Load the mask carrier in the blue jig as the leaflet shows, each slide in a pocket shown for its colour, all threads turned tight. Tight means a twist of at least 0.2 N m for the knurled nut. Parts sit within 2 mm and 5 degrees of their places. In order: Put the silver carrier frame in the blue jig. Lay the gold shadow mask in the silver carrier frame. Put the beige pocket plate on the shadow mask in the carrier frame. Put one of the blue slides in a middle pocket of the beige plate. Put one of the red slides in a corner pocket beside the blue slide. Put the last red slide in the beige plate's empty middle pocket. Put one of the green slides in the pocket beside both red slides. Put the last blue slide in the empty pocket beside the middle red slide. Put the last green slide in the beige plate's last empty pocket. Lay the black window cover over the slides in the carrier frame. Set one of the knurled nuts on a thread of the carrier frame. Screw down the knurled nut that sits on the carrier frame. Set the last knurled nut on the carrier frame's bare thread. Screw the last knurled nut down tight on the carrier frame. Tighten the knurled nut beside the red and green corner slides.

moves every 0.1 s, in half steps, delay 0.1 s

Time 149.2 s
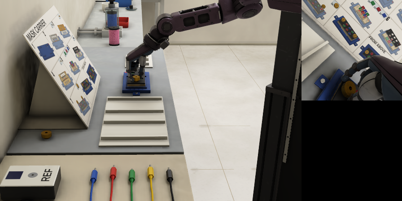C522 R487618586500600500400500498005t499527605i526551605m505537561r492535555l482533550e574555586

Rt509506500i496494498
Rt509506499i495494498
Rt510506498i494494497
Rt511507498i494494497
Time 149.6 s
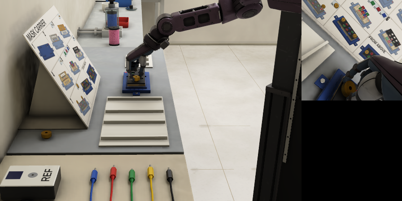C522 R487618586500600500400500498005t501526605i524551606m505537561r492535555l482533550e574555586

Rt512507497i494493497
Rt511509497i494493497
Rt510510497
Rt508511497
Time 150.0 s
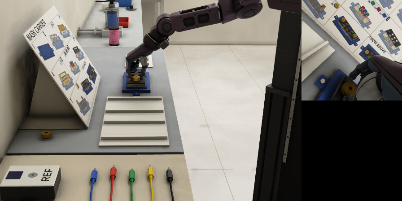C522 R487618586500600500400500498011t508523605i517555605m505537561r492535555l482533550e574555586

Rt504499500i498501500
Rt502496500i498504500
Rt501495500i498505500
Rt496496500i502504500
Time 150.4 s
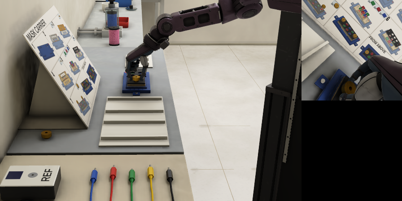C522 R487618586500600500400500498013t514521605i513557605m505537561r492535555l482533550e574555586

Rt490499500i509501500
Rt485504500i514496500
Rt486507500i514493500
Rt492509500i507492500
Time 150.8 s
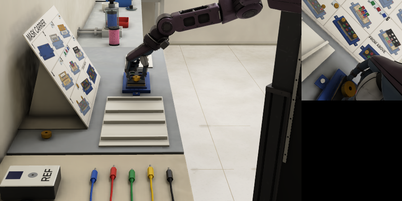C522 R487618586500600500400500498017t506518605i520560606m505537561r492535555l482533550e574555586

Rt501510500i499490499
Rt508512499i494489498
Rt510508500i494491498
Rt509506499
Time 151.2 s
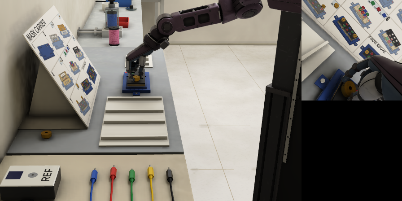C522 R487618586500600500400500498004t499527605i526550605m505537561r492535555l482533550e574555586

Rt509506499i495494498
Rt510506498i495494497
Rt510506498i494494497
Rt511507498i494494497
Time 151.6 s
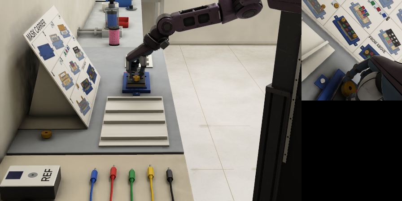C522 R487618586500600500400500498006t502526605i523551606m505537561r492535555l482533550e574555586

Rt511508497i493493497
Rt511509497i494492497
hold
Rt505500500i498501500
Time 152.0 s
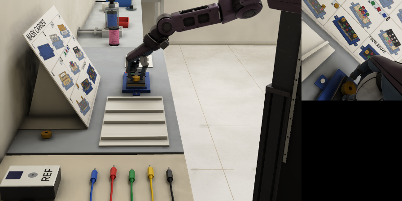C522 R487618586500600500400500498011t510522605i515555605m505537561r492535555l482533550e574555586

Rt503498500i499504500
Rt502496500i499506500
Rt499496500i500504500
Rt492498500i506502500
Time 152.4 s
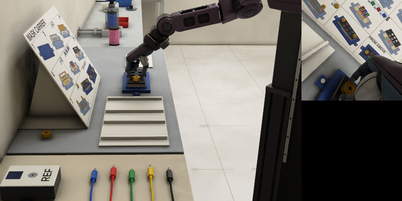C522 R487618586500600500400500498015t514520605i512559605m505537561r492535555l482533550e574555586

Rt486502500i512497500
Rt484506500i515494500
Rt490508500i510493500
Rt498510499i502491499
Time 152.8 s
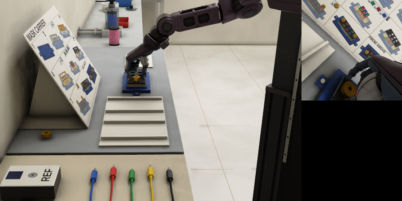C522 R487618586500600500400500498015t502520605i523558606m505537561r492535555l482533550e574555586

Rt506511499i496489498
Rt509511499i494489497
Rt509506500i495493498
Rt509506500i495494498
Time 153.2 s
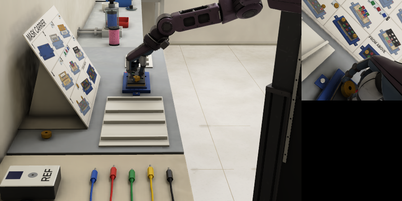C522 R487618586500600500400500498003t499528604i526549605m505537561r492535555l482533550e574555586

Rt510506499i495495498
Rt510506499i494495498
Rt511507498i494494498
Rt512508497i494494497
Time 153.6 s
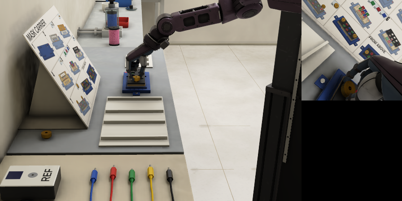C522 R487618586500600500400500498007t503525605i522552605m505537561r492535555l482533550e574555586

Rt511509497i494493497
Rt510510497
Rt508511497
Rt504499500i498502501
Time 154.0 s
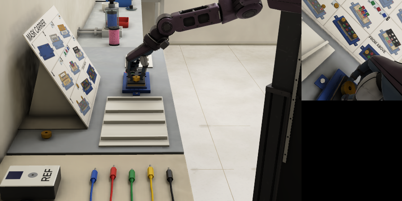C522 R487618586500600500400500498011t511523605i514555605m505537561r492535555l482533550e574555586

Rt503496500i499505501
Rt501495500i499505500
Rt495497500i503503500
Rt488500500i510500500
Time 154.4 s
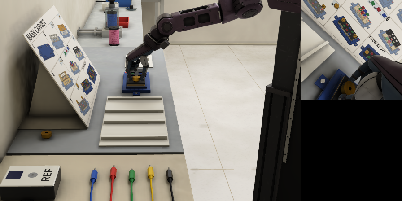C522 R487618586500600500400500498016t515519605i512559606m505537561r492535555l482533550e574555586

R500500498t484505500i514495500
Rt486507499i513493499
Rt495509500i506492499
Rt503510499i498490498
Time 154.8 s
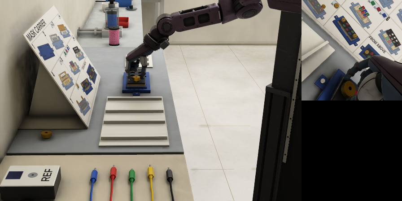C522 R487618586500600500400500498013t499521605i526556606m505537561r492535555l482533550e574555586

Rt509511500i494489498
Rt510507500i494492498
hold
Rt509506499i495494498
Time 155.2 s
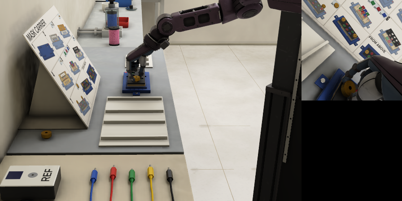C522 R487618586500600500400500498003t500528605i525550605m505537561r492535555l482533550e574555586

Rt510507498i495495497
Rt511507498i494495498
Rt511508497i493494497
Rt510509497i493493497
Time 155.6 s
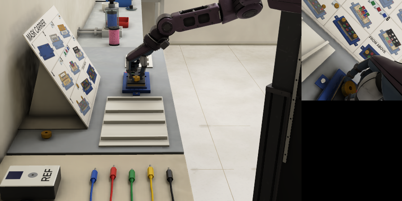C522 R487618586500600500400500498008t504525605i521552605m505537561r492535555l482533550e574555586

Rt509510497
Rt507510497i497491498
Rt504499500i498501501
Rt502496500i498504500
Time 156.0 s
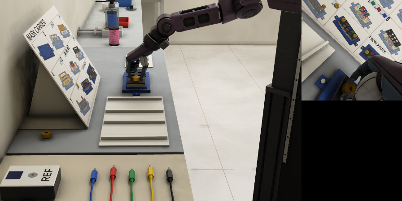C522 R487618586500600500400500498011t513523605i514555605m505537561r492535555l482533550e574555586

Rt501495500i499505500
Rt497496500i501504500
Rt491498500i508501500
Rt485503500i513497500
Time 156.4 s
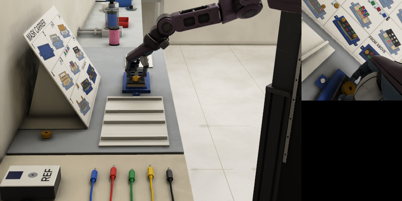C522 R487618586500600500400500498017t515519605i512560606m505537561r492535555l482533550e574555586

Rt484507500i514493500
Rt491508499i509493499
Rt500510500i501491499
Rt507511499i495489497
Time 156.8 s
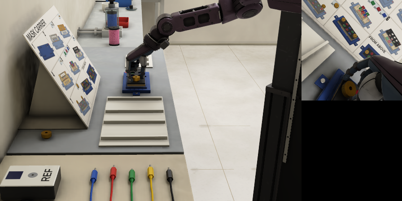C522 R487618586500600500400500498010t498523605i527555606m505537561r492535555l482533550e574555586

Rt508511499i493489497
Rt509507499i495494498
Rt509506499
Rt510506499i495495498
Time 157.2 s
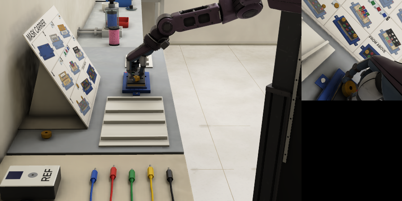C522 R487618586500600500400500498003t500528605i524550605m505537561r492535555l482533550e574555586

Rt510506499i494495498
Rt511507498i494495498
Rt511508497i494494497
Rt510509497i494492497
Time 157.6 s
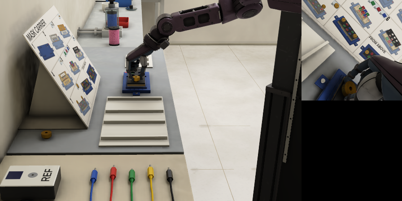C522 R487618586500600500400500498009t505524605i520553606m505537561r492535555l482533550e574555586

Rt509510497
Ri498491498
Rt502498499i498503500
Rt501495500i499506500
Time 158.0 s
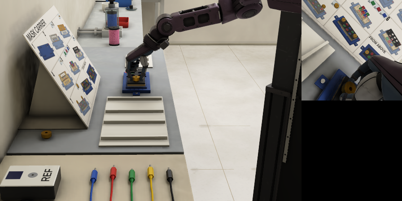C522 R487618586500600500400500498011t514523605i513555605m505537561r492535555l482533550e574555586

Rt499495500
Rt493497500i505503500
Rt487501500i511498500
Rt484505500i515494500
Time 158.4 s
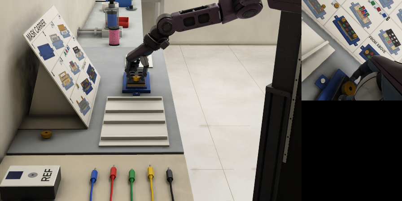C522 R487618586500600500400500498018t513518605i513561605m505537561r492535555l482533550e574555586

Rt488507500i511492500
Rt496509500i504492499
Rt504511499i497490498
Rt509512499i494489497
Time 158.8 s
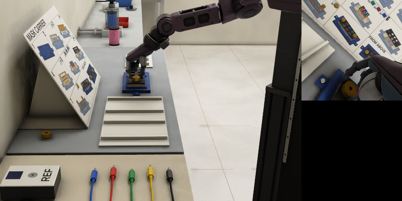C522 R487618586500600500400500498008t498524605i528553605m505537561r492535555l482533550e574555586

Rt510507500i495493499
hold
Rt509506499i495495498
Rt510506498i494494497
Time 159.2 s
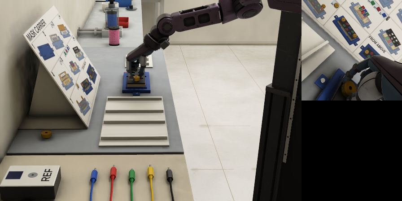C522 R487618586500600500400500498004t501527605i525550606m505537561r492535555l482533550e574555586

Rt511507498i494494497
Rt511507497i493494497
Rt511509497i494493497
Rt510510497i495492497
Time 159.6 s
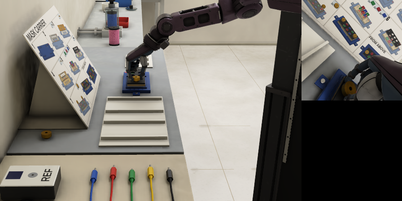C522 R487618586500600500400500498009t506523605i519554606m505537561r492535555l482533550e574555586

hold
Rt504499500i498501500
Rt502496500i499504500
Rt501495500i499505500
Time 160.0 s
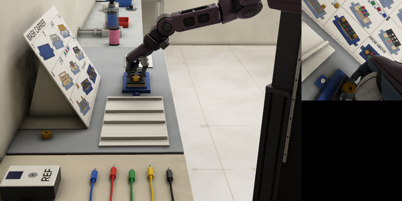C522 R487618586500600500400500498011t514523605i513556605m505537561r492535555l482533550e574555586

R500500498t496496500i502504500
Rt489499500i508501500
Rt484504500i514496500
Rt485507500i514493500
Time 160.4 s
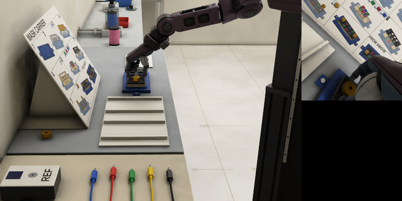C522 R487619586500600500400500498018t511518605i515561605m505537561r492535555l482533550e574555586

Rt493508500i507492500
Rt502510500i499491499
Rt508512499i494489498
Rt510508500i494491498
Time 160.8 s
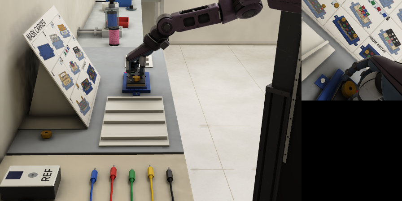C522 R487619586500600500400500498006t498526605i527552605m505537561r492535555l482533550e574555586

Rt509506499
Rt509506499i495494498
Rt509506498i495494497
Rt510507498i494494497
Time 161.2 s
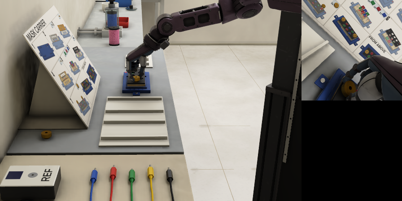C522 R487619586500600500400500498005t502526605i524551606m505537561r492535555l482533550e574555586

Rt511507498i494494497
Rt511508497i493493497
Rt511509497
Rt509510497
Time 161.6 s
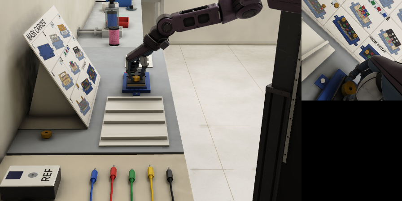C522 R487619586500600500400500498010t507523605i517555606m505537561r492535555l482533550e574555586

Rt505500500i498501500
Rt503498500i498504500
Rt502496500i498506500
Rt499496500i500504500
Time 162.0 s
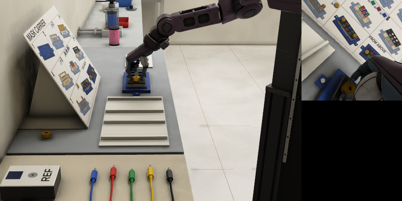C522 R487619586500600500400500498013t514521605i513557605m505537561r492535555l482533550e574555586

Rt492498500i506502500
Rt486502500i512497500
Rt484506500i515494500
Rt490508500i510493500
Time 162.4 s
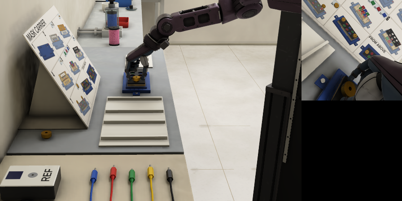C522 R487619586500600500400500498018t507518605i518560606m505537561r492535555l482533550e574555586

Rt498510499i502492499
Rt506512499i496489498
Rt509511499i494489498
Rt509506500i495493498
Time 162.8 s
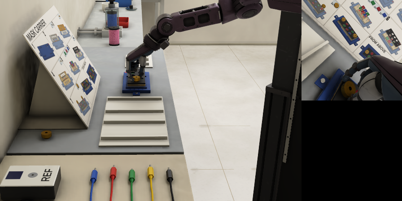C522 R487619586500600500400500498004t499528605i526551605m505537561r492535555l482533550e574555586

Rt509505500
Rt510505499i495494497
Rt510506498i494494497
Rt511507498i493494497
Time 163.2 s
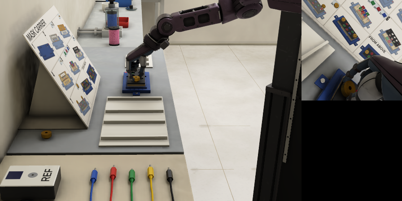C522 R487618586500600500400500498005t501527605i524551605m505537561r492535555l482533550e574555586

Rt511508498i493493498
Rt511509497i494492497
Rt510510497
Ri498490498
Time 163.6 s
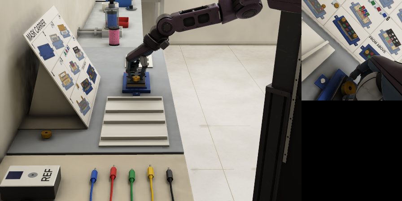C522 R487619586500600500400500498010t509523605i515555606m505537561r492535555l482533550e574555586

Rt503498500i498502500
Rt502495500i499505500
Rt501495500
Rt496497500i504503500
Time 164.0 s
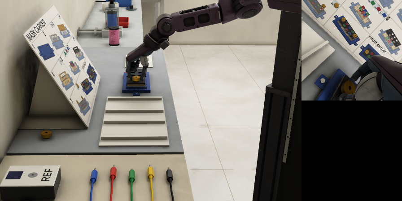C522 R487619586500600500400500498014t514521605i512558606m505537561r492535555l482533550e574555586

Rt488500500i510500500
Rt484505500i514495500
Rt486507500i513493500
Rt495509500i506492500
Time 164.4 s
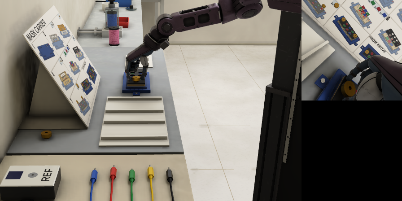C522 R487619586500600500400500498018t507518605i519560606m505537561r492535555l482533550e574555586

Rt503511499i498490498
Rt508512499i493489497
Rt509507500
hold
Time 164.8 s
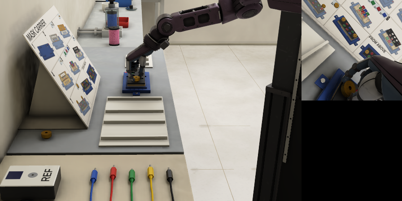C522 R487619586500600500400500498003t499528605i525550605m505537561r492535555l482533550e574555586

Rt510505499i496494498
Rt510506499i494494498
Rt511506498i494494498
Rt511507497i493494497
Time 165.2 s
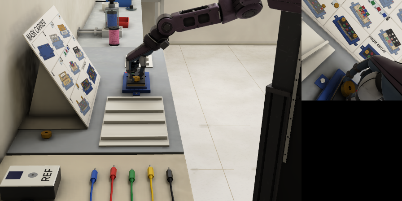C522 R487619586500600500400500498006t502526605i523552605m505537561r492535555l482533550e574555586

Rt511509497i494493497
Rt511510497i495492497
hold
Rt504499500i497501500
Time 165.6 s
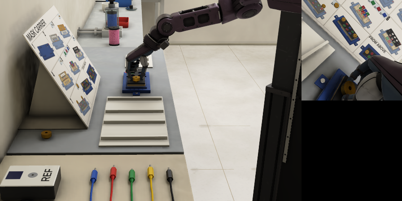C522 R487619586500600500400500498011t510523605i515555605m505537561r492535555l482533550e574555586

Rt502496500i498504500
Rt502495500i499505500
Rt498496500i501504500
Rt492499500i508501500
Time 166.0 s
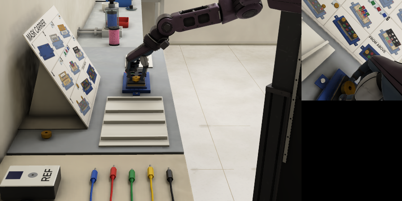C522 R487619586500600500400500498016t514520605i512559605m505537561r492535555l482533550e574555586

Rt485503500i513497500
Rt485507500i515493500
Rt491508500i509492500
Rt500510499i501491499
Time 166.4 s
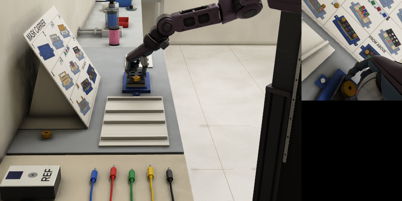C522 R487619586500600500400500498016t504519605i522559606m505537561r492535555l482533550e574555586

Rt507512499i495489498
Rt508511499i493489497
Rt509506500i495494498
R499500496t509506499i495494498
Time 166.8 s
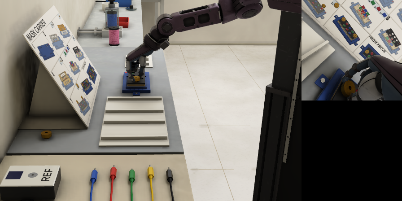C522 R487619586500600500400500498003t500528605i526549605m505537561r492535555l482533550e574555586

Rt510506499i495495498
Rt510506498i494495497
Rt511507498i493495497
Rt511508497i493494497
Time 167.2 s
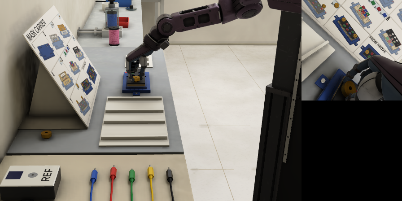C522 R487619586500600500400500498007t503525605i522552605m505537561r492535555l482533550e574555586

Rt510509497i494492498
Rt509511497
Ri498491498
Rt502498500i498503500
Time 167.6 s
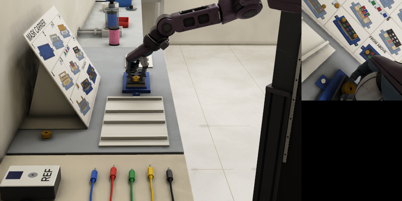C522 R487619586500600500400500498011t513523605i514555606m505537561r492535555l482533550e574555586

Rt501495500i499506500
Rt498495500
Rt493497500i505503500
Rt486501500i511498500
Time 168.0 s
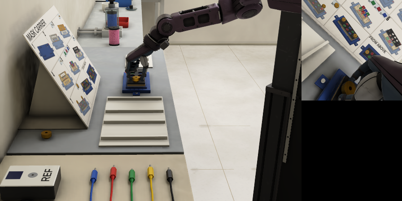C522 R487619586500600500400500498017t515519605i512560606m505537561r492535555l482533550e574555586

Rt484505500i515494500
Rt488508500i511493500
Rt497509500i504492499
Rt505511499i497490498
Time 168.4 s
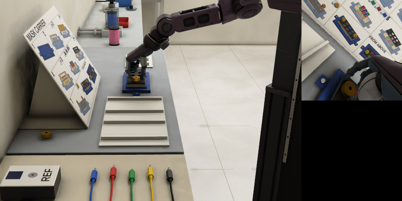C522 R487619586500600500400500498012t498522605i527556606m505537561r492535555l482533550e574555586

Rt509512499i494489497
Rt509507499
Rt509506499i495494498
hold
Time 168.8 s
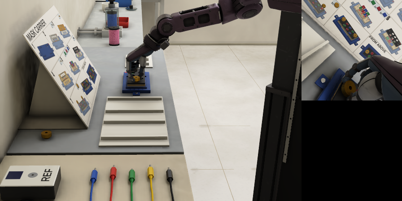C522 R487619586500600500400500498003t500528605i525550605m505537561r492535555l482533550e574555586

Rt510506499i494495498
Rt510507498i493495497
Rt511508497i493494497
Rt511509497i494493497
